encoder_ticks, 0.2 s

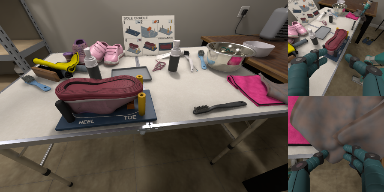R joints 31 91 -50 80 -80 41 -97, 403 -605 21, 21 0 -98, 2 -100 0, 34, tips 0 -26 146, 12 25 146, -12 25 147. L joints -5 62 33 125 -69 71 -136, 360 310 273, 37 -73 -58, -89 -45 -1, 40, tips 0 29 146, 12 -28 147, -12 -28 146. Torso joints 447. Base. Head -6 41. Camera 189 -9 296, 75 -8 -66, -10 -99 0
2399,3080,1473,2953,1140,2515,944,34,0,-26,146,12,25,146,-12,25,147,1990,2755,2425,3468,1268,2856,506,40,0,29,146,12,-28,147,-12,-28,146,447,0,0,2048,1980,2518

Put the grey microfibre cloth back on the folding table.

2399,3079,1473,2951,1140,2515,944,27,0,-21,145,12,22,146,-12,21,147,1991,2756,2425,3468,1268,2856,507,40,0,28,146,12,-28,147,-12,-28,146,447,0,0,2048,1980,2518
